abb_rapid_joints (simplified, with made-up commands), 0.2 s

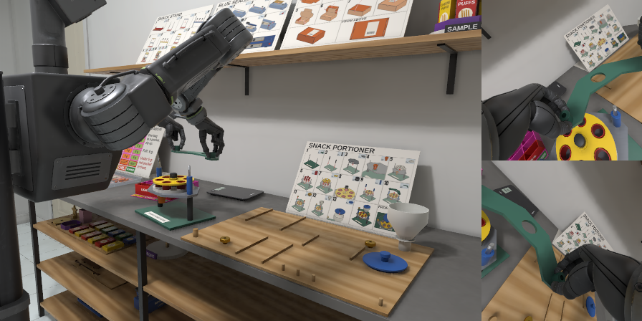R joints 126 10 -122 104 83 -71 99, 512 -15 260, -3 -14 -99, 99 -17 0, 12, tips 13 26 104, 20 50 105, 5 51 105, -9 36 47, -18 35 43. L joints 94 60 -88 111 76 -60 49, 545 193 260, -3 -21 -98, -99 16 0, 12, tips 12 -26 104, 20 -51 105, 5 -50 105, -8 -36 47, -18 -35 43. Torso joints 753. Base. Camera -276 -782 420, 76 63 -16, 64 -77 1
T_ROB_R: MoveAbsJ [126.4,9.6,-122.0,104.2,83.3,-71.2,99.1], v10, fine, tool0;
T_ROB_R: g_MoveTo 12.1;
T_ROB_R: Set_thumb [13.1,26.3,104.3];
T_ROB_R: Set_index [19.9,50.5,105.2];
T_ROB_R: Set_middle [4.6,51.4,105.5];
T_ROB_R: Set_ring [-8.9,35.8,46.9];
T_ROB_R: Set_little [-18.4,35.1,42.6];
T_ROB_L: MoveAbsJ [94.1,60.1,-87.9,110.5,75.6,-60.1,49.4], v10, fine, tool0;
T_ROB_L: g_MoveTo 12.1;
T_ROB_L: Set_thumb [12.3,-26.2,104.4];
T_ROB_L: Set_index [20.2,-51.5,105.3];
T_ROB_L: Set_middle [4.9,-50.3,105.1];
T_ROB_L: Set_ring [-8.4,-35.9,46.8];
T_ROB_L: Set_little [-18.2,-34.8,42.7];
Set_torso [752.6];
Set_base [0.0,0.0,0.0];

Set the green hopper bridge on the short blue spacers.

T_ROB_R: MoveAbsJ [123.4,-0.7,-118.0,92.1,86.6,-74.1,96.6], v300, fine, tool0;
T_ROB_R: g_MoveTo 0.2;
T_ROB_R: Set_thumb [13.3,38.6,100.4];
T_ROB_R: Set_index [19.3,43.7,103.6];
T_ROB_R: Set_middle [4.5,44.4,102.5];
T_ROB_R: Set_ring [-9.1,36.0,46.7];
T_ROB_R: Set_little [-18.1,35.1,42.6];
T_ROB_L: MoveAbsJ [94.0,66.9,-87.0,105.6,82.7,-58.7,36.4], v300, fine, tool0;
T_ROB_L: g_MoveTo 0.0;
T_ROB_L: Set_thumb [13.8,-38.9,100.4];
T_ROB_L: Set_index [19.1,-43.9,102.7];
T_ROB_L: Set_middle [4.7,-44.1,102.5];
T_ROB_L: Set_ring [-8.9,-35.4,47.3];
T_ROB_L: Set_little [-17.9,-34.8,42.7];
Set_base [-0.2,-0.2,0.0];
